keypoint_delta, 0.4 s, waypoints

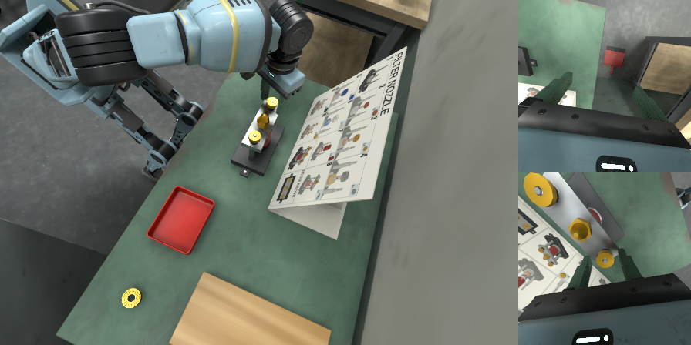R 88 515 451, 1 100 1, -66 0 75, 48. L 145 454 743, 0 100 0, 43 0 90, 110. Base. Camera 650, 9 90 43, 99 -10 0

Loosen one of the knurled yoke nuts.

R500500500480500522520500477 L500500500 B500500500
